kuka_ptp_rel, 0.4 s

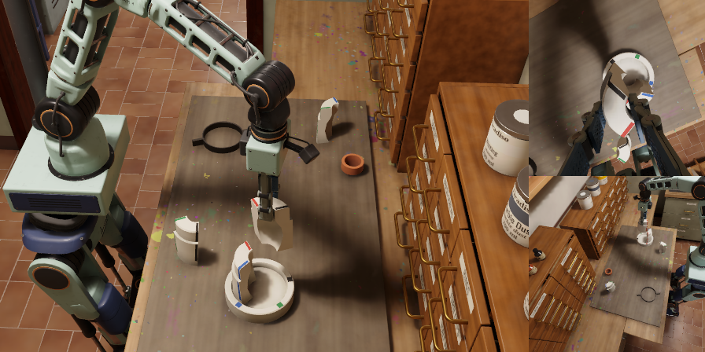R joints 11 20 -18 94 6 67 -18, 470 -204 285, 1 0 -100, -21 -98 0, 33. Torso joints 426. Base. Camera 505 -1073 1204, -4 72 -70, 100 5 0

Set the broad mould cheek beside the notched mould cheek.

PTP_REL {A1 -0.82, A2 -1.39, A3 0.00, A4 3.18, A5 -0.69, A6 -1.93, A7 1.20}
GRIP(0.0)
